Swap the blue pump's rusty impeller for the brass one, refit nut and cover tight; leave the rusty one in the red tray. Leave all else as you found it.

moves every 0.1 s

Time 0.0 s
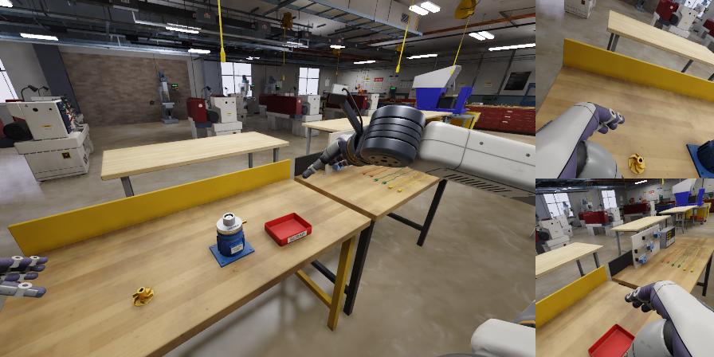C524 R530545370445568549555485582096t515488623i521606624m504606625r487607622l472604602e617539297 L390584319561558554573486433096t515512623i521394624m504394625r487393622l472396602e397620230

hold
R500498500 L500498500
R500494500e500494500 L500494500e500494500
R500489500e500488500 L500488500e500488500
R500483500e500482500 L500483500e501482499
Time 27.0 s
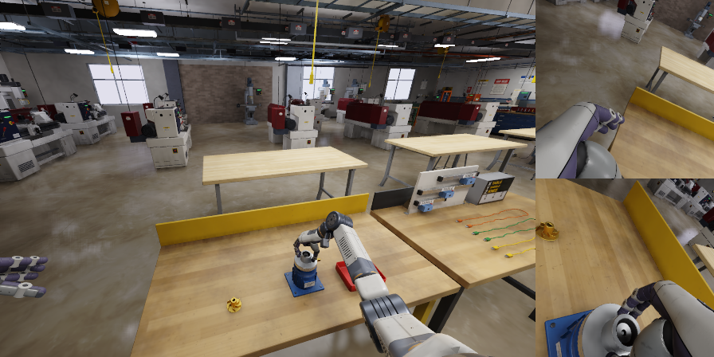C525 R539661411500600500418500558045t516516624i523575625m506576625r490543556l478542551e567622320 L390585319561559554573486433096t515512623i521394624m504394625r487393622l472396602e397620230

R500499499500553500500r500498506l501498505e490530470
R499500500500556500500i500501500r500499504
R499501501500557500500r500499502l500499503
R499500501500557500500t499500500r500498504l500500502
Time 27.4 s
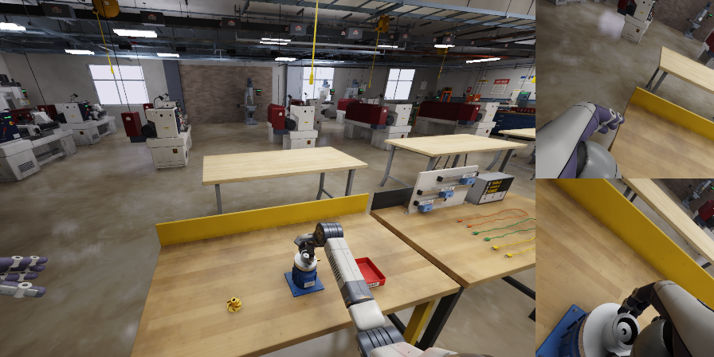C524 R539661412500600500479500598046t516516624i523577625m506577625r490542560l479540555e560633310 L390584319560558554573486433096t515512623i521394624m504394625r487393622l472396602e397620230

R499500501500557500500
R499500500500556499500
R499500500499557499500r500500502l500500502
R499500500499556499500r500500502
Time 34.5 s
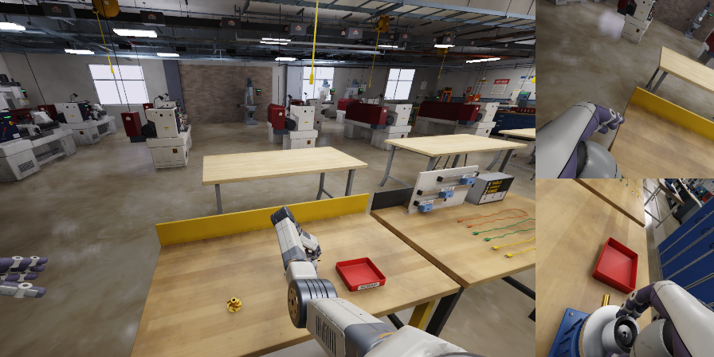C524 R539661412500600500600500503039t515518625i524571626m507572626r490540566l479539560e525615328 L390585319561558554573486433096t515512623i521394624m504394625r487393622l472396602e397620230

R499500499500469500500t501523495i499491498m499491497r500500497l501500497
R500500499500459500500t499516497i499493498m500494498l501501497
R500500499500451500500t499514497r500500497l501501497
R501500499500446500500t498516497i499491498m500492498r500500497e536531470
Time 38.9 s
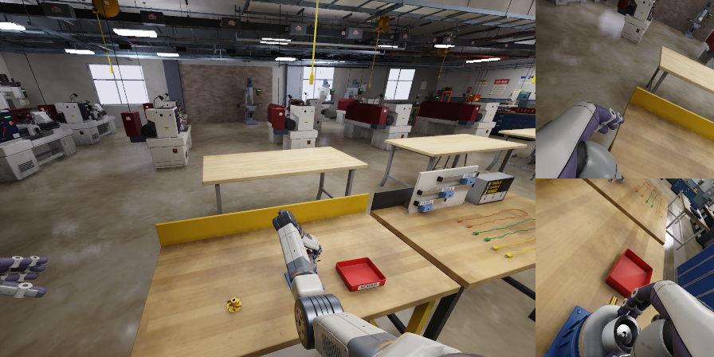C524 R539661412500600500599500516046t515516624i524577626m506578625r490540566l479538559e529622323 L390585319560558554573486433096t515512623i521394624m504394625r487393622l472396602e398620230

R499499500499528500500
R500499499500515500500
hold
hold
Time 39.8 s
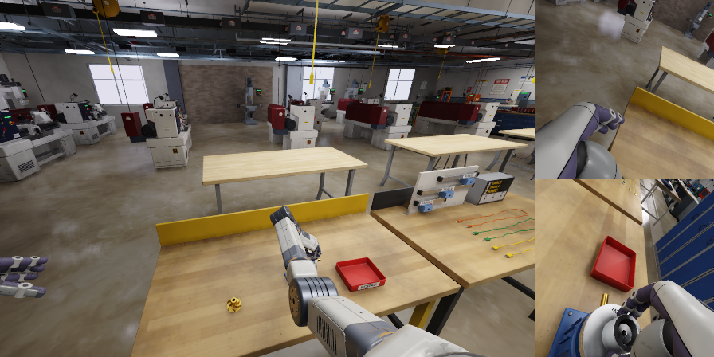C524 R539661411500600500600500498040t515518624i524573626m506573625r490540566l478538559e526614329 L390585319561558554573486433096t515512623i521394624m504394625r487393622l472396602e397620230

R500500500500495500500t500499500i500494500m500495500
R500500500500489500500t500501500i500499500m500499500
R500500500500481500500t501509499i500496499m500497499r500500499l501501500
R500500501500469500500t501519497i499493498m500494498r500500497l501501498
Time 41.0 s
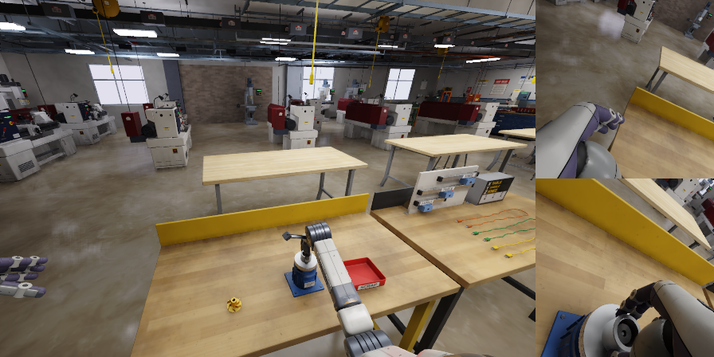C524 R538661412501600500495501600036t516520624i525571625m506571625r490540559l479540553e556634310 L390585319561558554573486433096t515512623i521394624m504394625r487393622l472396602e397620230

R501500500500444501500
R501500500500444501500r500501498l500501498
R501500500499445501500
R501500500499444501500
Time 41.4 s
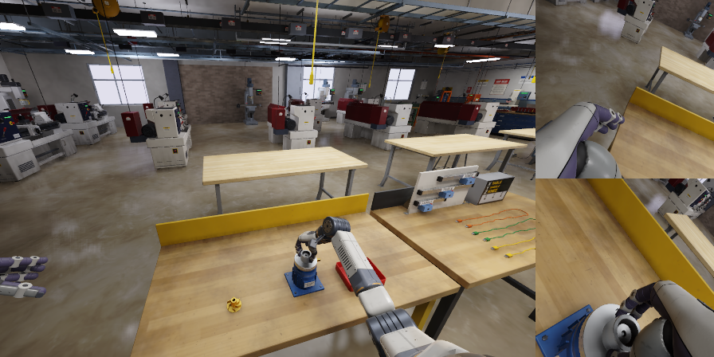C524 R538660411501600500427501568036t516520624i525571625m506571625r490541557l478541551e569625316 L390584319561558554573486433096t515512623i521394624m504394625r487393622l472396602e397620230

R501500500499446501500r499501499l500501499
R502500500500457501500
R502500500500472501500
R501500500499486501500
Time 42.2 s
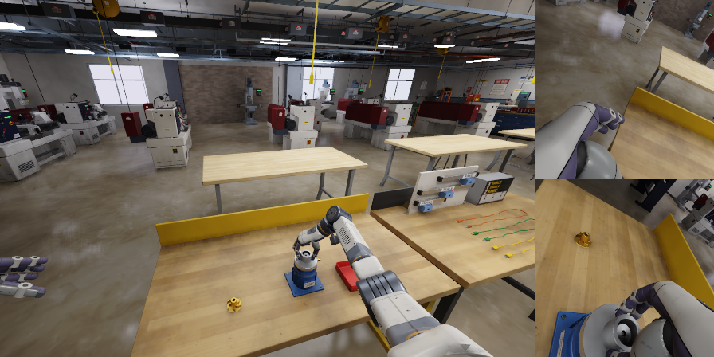C524 R538660412500600500402500520036t516520624i525571625m506571625r490542556l478542551e566612330 L390585319561558554573486433096t515512623i521394624m504394625r487393622l472396602e397620230

R501500500500501500500t499511498i499494499m500495499
R501500500500503500500t500501500i500500501m500499500
R501500500500508500500t500498500i500502500m500502500
R501500501500515500500t500496500i500504500m500504500
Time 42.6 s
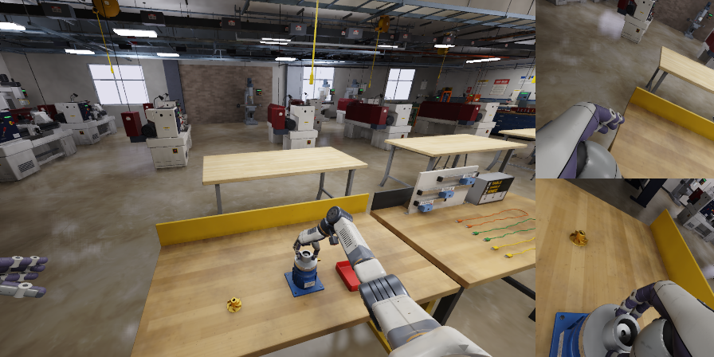C524 R539660412500600501404500527040t516519625i525574626m506573626r490542556l478542551e567613328 L390585319561558554573486433096t515512623i521394624m504394625r487393622l472396602e397620230

R501501501500525500500t500495500i499505499m500505499r500499502l500499501
R500501500500536500500t500497500i499504499r501497503l501497503e506528474
R500501499500545500500t500499500i499502500r500499506l500499504
R499499499500551500500r500499504l500499503
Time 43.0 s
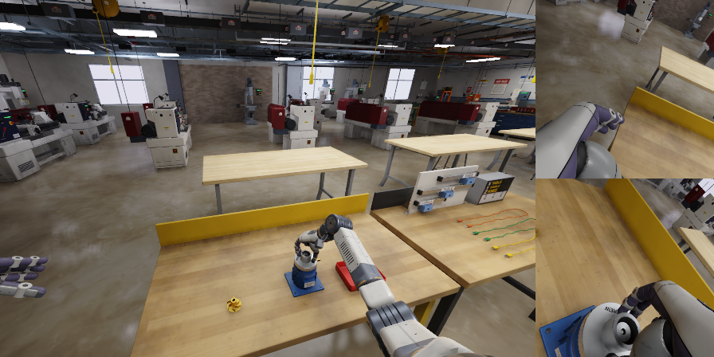C524 R539661412501600500430500571048t516515625i524578625m506578625r490540560l478540554e569623319 L390584319561558554573486433096t515512623i521394624m504394625r487393622l472396602e397620230

R499499500500555500500t499501500m501500500r500500503l501499506e488527474
R499500500500556500500i500499500r500500502
R499501500500557500500r500500502
R499500501500557500500r500500502
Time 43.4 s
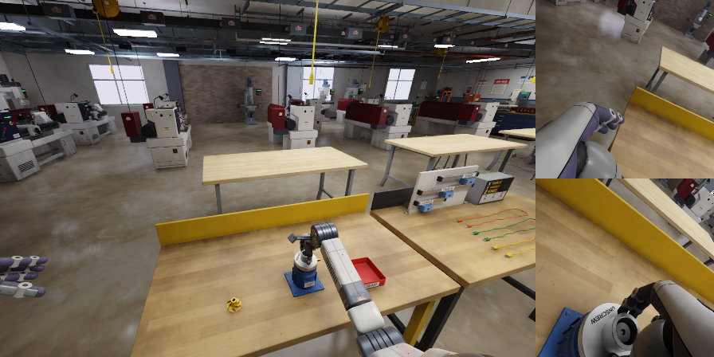C524 R539660411500600500499500600046t515516625i524577626m507578625r490540563l479539559e562632310 L390584319560558554573486433096t515512623i521394624m504394625r487393622l472396602e397620230

R499500501500557500500r500500502
R499500500500556499500r500500502
R499500500499556499500
R498500500499557499500
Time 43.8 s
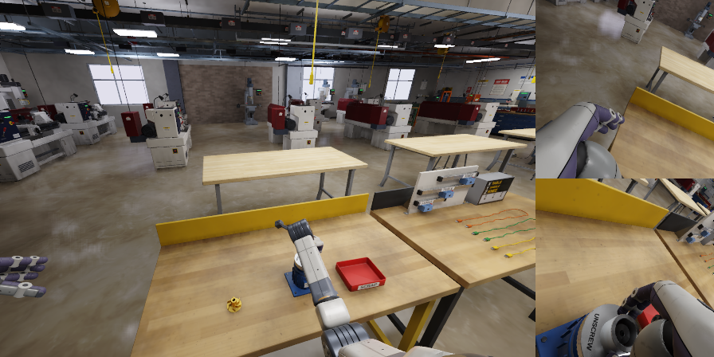C524 R539660412499600500562500579046t515516625i524577626m507578625r490540565l479539559e544633313 L390584319560559554573486433096t515512623i521394624m504394625r487393622l472396602e397620230

R498500501499557499500
R498500500499557499500
R499500500499549500500
R499499500499536500500
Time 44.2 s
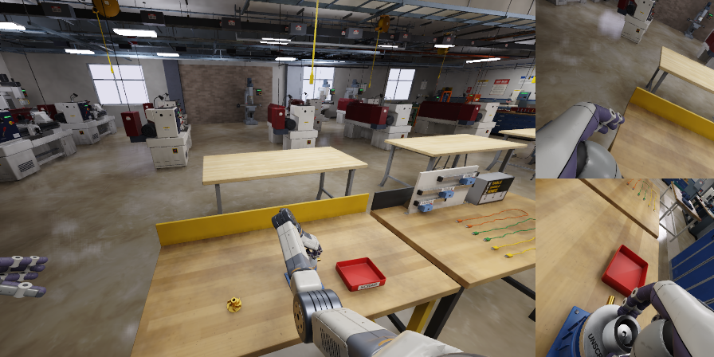C524 R539661412500600501600500509046t515516625i524577626m507578625r490540566l479539559e528620325 L390584319560558554573486433096t515512623i521394624m504394625r487393622l472396602e398620230

R500499500499520500500
R500499499499509499500
R500500499
hold
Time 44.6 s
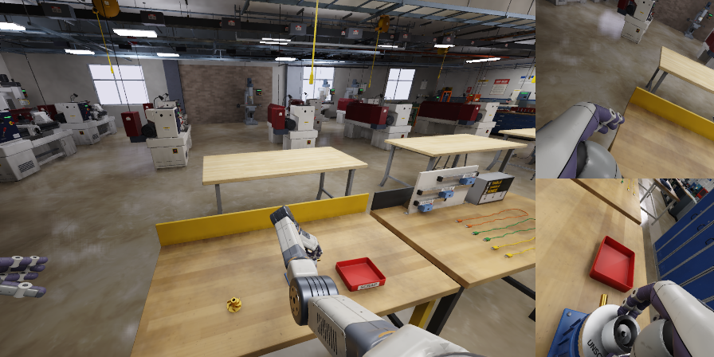C524 R539660411500600500600500496046t515516625i524577626m507578625r490540566l479539559e526613330 L390584319560558554573486433096t515512623i521394624m504394625r487393622l472396602e397620230

hold
Rt500505500i500494500m500496501
R500500500500499501500
R500500500500497501500t500505500i500494500m500495500
R500500500500495500500t501500500i500494500m500494500
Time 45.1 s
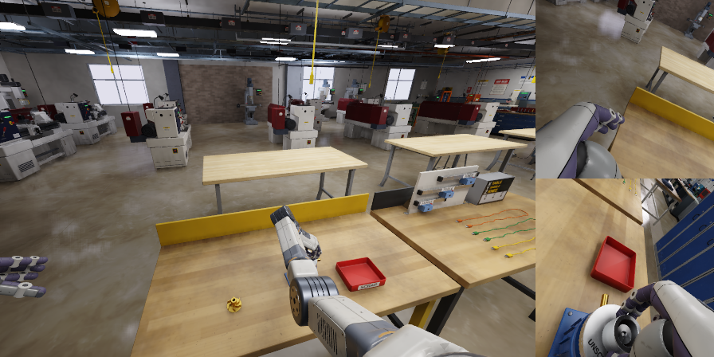C524 R539660412500600500600500498039t515519625i524572626m507574626r490540566l479539559e526614329 L390584319561558554573486433096t515512623i521394624m504394625r487393622l472396602e397620230

R500500500500489500500i500499500m500494500
R500500500500481500500t500506499i499497499m500498499
R499500500500469500500t500516497i499494498m500496498r500501498l500501498
R499500500500460500500t500524494i499490497m499493496r500500497l500500497
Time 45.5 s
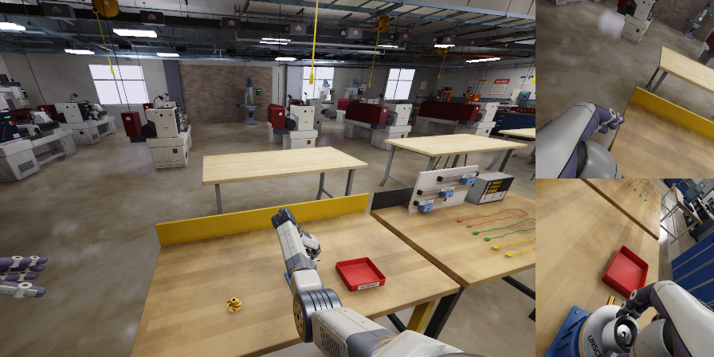C524 R539660412500600500599500517038t516518625i524571626m507572626r490540566l479539559e529621324 L390584319561558554573486433096t515512623i521394624m504394625r487393622l472396602e397620230

R500500499500451500500t500524494i499489497m499490496e532534469
R501500499500445500500i499488498r500500497l501500497
R501500499501442500500r500500497
R502500500500442501500t499522495l501501498
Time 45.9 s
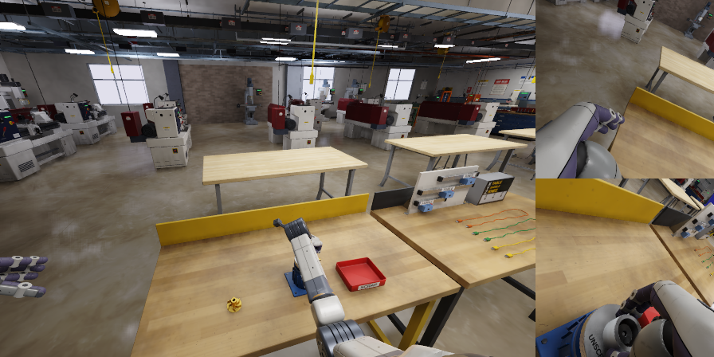C524 R538660412500600500558500581036t516521624i524571626m506572625r490540561l479539555e543633313 L390584319561558554573486433096t515512623i521394624m504394625r487393622l472396602e397620230

R502500500500442501500i498488497r500500497l500500498
R502500500500443500500
R502500500500442500500m500490497r500501497l500500498
R502500500500443501500
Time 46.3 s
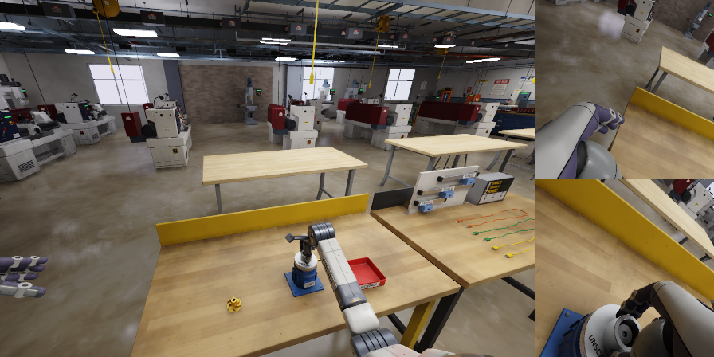C524 R538660411501600500483501599036t515520624i524571626m506572625r490540558l479539553e561632311 L390584319561558554573486433096t515512623i521394624m504394625r487393622l472396602e397620230

R502499500500442501500
R502498501500442501500r499501499l500501499
R502497501499442501500
R502495502499445501500
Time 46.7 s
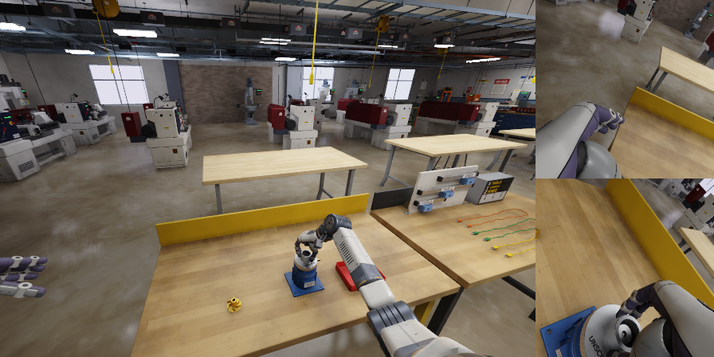C524 R538660411501600500417501556036t515520624i524570625m506572625r490541557l479540552e570621321 L390584319560558554573486433096t515512623i521394624m504394625r487393622l472396602e397620230

R502495502500457501500r500502499l500501499
R502496501500472501500
R502498500500486501500
hold
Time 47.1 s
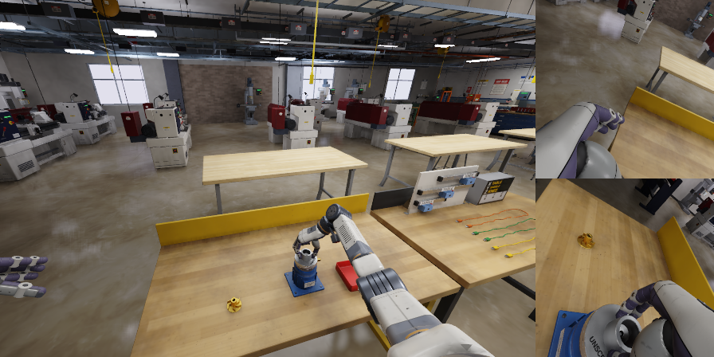C525 R539659411500600501401500515036t514521624i524570625m506572625r490543556l478541551e566610331 L390585319561558554573486433096t515512623i521394624m504394625r487393622l472396602e397620230

hold
hold
R500499500
hold
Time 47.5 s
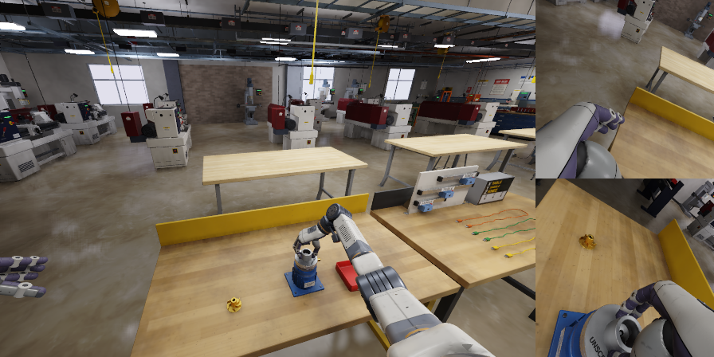C524 R539659412500600501401500515036t514521624i524570625m506572625r490543556l478541551e566610331 L390584319561558554573486433096t515512623i521394624m504394625r487393622l472396602e397620230

hold
R500491500500501500500
R499481499500504500500
R494470493502509500500
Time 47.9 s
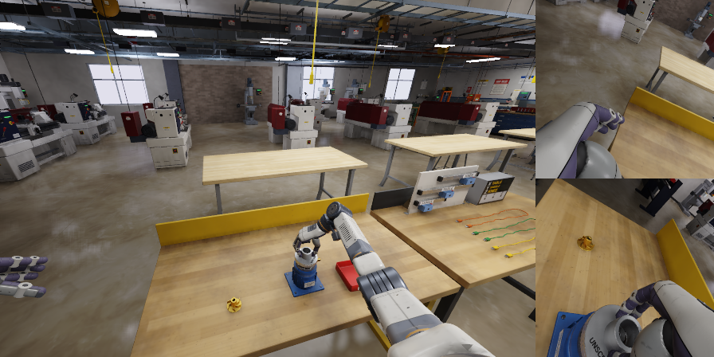C525 R538656411500600500401500517035t514521624i524570625m506572625r490543556l478541551e567610330 L390584319561558554573486433096t515512623i521394624m504394625r487393622l472396602e397620230

R487466485506513500500
R478478476512515503500e516539459
R472496469517516505500e510549445
R470509465520517506500t502522494i499493498m500488496
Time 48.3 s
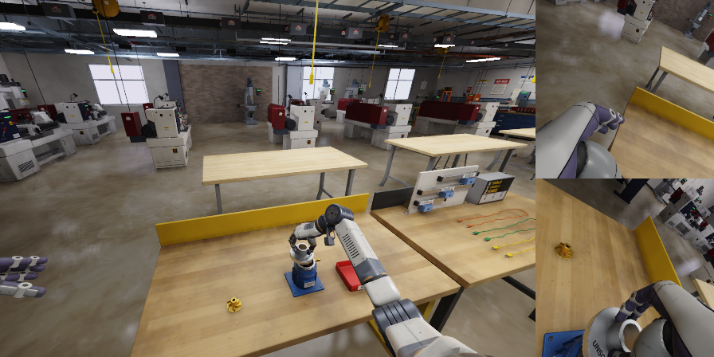C524 R531648404498599515407493535033t514522624i524566625m506573625r490543556l478541551e573624316 L390584319561558554573486433096t515512623i521394624m504394625r487393622l472396602e397620230

R465513461519520509500
R458515455516524513500e473550420
R455523453503527512500e453543429
R457532458487529509500e443529453
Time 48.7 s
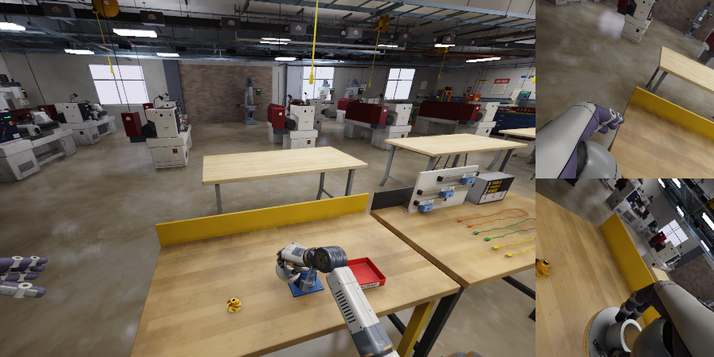C524 R516655388493594534425472560033t514522624i524567625m506574625r490543556l478541551e564643286 L390584319561559554573486433096t515512623i521394624m504394625r487393622l472396602e397620230

R465546472475529504500e460512484
R478559487472527498500e479501506
R492562497478523496500e495497512
R499556500488518498500e498500504
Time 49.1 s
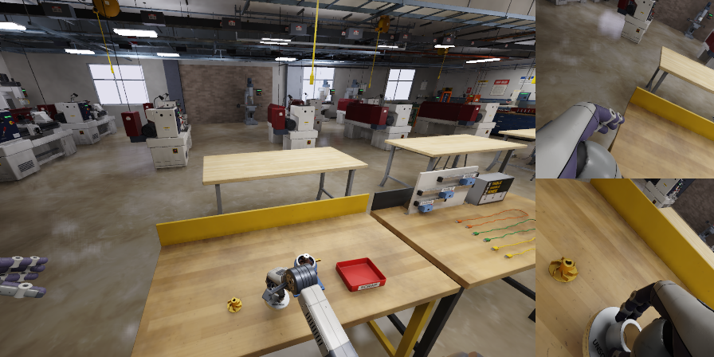C524 R507674379499600506450494586033t514522624i524567625m506574625r490543556l478541551e554646284 L390585319561558554573486433096t515512623i521394624m504394625r487393622l472396602e398620230

R501542500496512500500e505500500
R500527498500507500500e505500499
R500513499e504499499
hold
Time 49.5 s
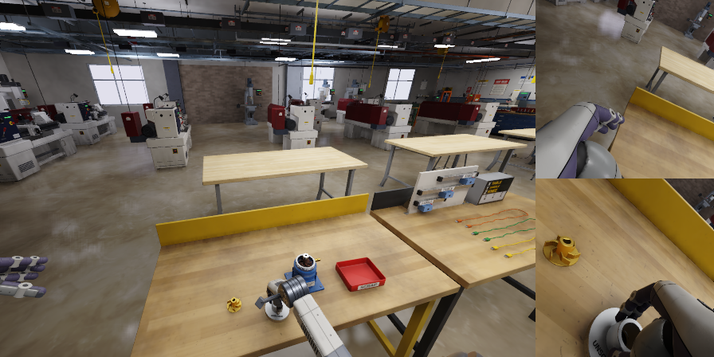C524 R506689379500600501464499593033t514522624i524566625m506573625r490543556l478541551e554646284 L390585319561558554573486433096t515512623i521394624m504394625r487393622l472396602e397620231

hold
R501504500499500500500
hold
Rt501515497i499496499m500491498
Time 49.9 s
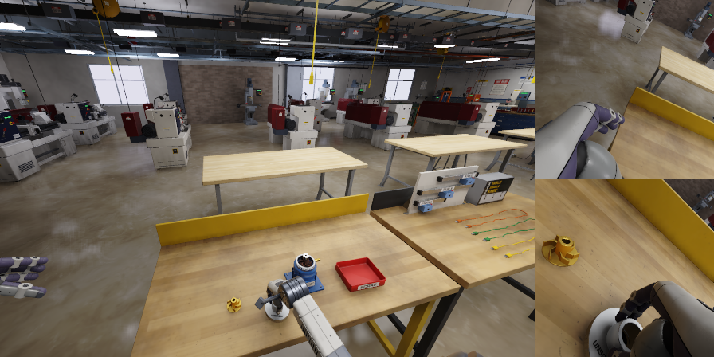C524 R506689379500600501464499593033t514522624i524566624m506573625r490543556l478541551e554646284 L390585319561558554573486433096t515512623i521394624m504394625r487393622l472396602e397620230

R500503499t500504500i500499500m500497500
Rt500499500i500501500m500501500
Rt500497500i500504500m500503500
R501500500499501500500t500495500i500507500m500505500
R501490500500503500500t501493500i500511501m500508500r500499502l501498503
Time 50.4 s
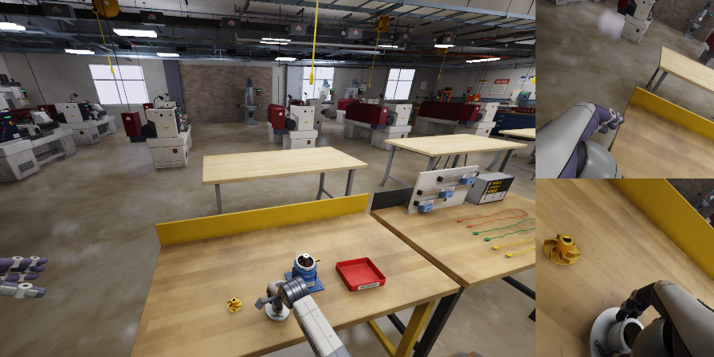C524 R506690378500600500465500594040t514519624i524570625m506577625r490543556l478541551e554646283 L390585319561558554573486433096t515512623i521394624m504394625r487393622l472396602e397620230

R502477501501507500500t501495500m500504500r500498506l501498505
R507461504504515502500m501500500r500499504l500499504e499501499
R515450510510524504500r500497504l500499502e500501497
R528450519518532507500r500498504l500500502e506501492
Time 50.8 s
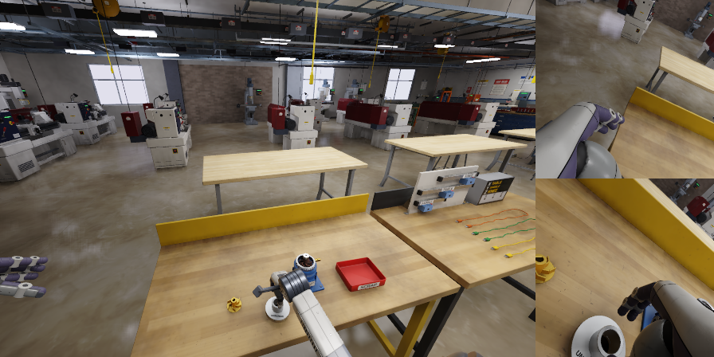C524 R509676381498600506483493598050t515514624i524579626m507580625r490541561l478540555e554646283 L390585319561558554573486433096t515512623i521394624m504394625r487393622l472396602e397620230

R539456527523536510500e508501491
R544460532523537511500t500501500e501500498
R545460535518536511500r500500502l500500502e496498512
R542461535511532510500r500501501e488495526
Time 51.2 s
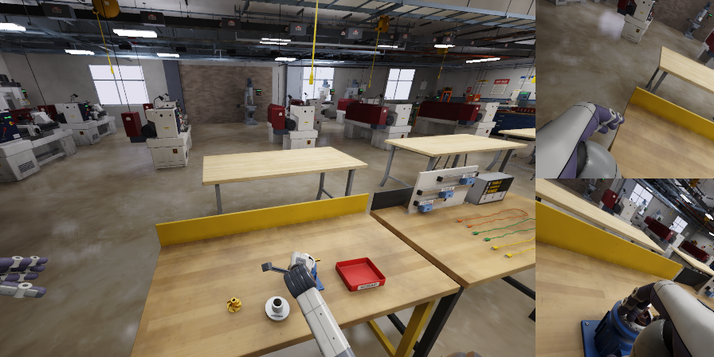C524 R525659394495593537534467588050t515514624i524579626m507579625r490539565l478539557e554646283 L390584319560558554573486433096t515512623i521394624m504394625r487393622l472396602e397620230

R540464533505527508500r500501501e484492533
R530472525501519505500r500501501l501500501e486492529
R520481517500511502500l501500501
R510491508500505500500
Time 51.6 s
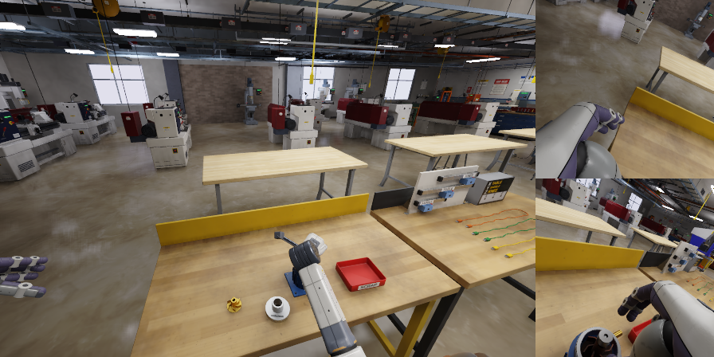C525 R538647404498591541560468573050t515514624i524579626m507579625r490540566l479539559e550643293 L390585319561558554573486433096t515512623i521394624m504394625r487393622l472396602e397620230

hold
hold
hold
hold
R500501501500501501500t500501500i500499500m500499500
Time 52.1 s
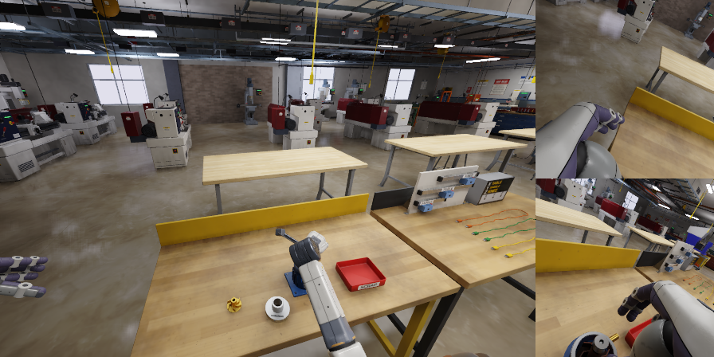C524 R539646405499591542561468572050t515514624i524579626m507579625r490540566l479539559e549643294 L390585319561558554573486433096t515512623i521394624m504394625r487393622l472396602e397620230

R500504504497506503500t500505500i500495500m500495500
R500507509493513505500
R500510514485524507500t500505500i500495500m500495500
R499512516478532509500t500504500i500495500m500495500
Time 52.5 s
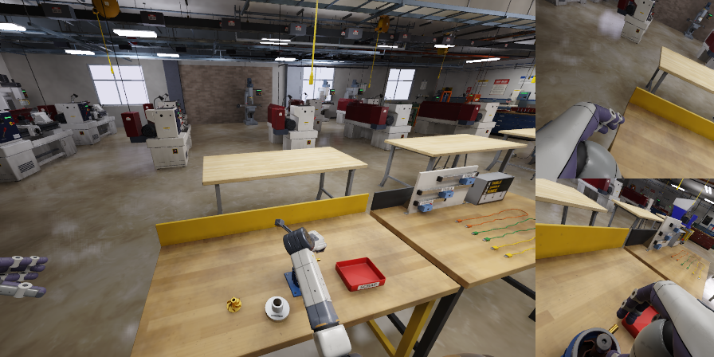C524 R539649409500596529579482559039t515519624i524573626m507574625r490540566l479539559e541640302 L390584319560559554573486433096t515512623i521394624m504394625r487393622l472396602e397620231

R498513514476535508500t500504500
R499513511478536505500t500501500i500498500m500499500
R500513507483536503500t501509499i499495499m499496499r500500498l500500499
R500514503490534501500t500503500i500498500m500498500r500500499l500499500
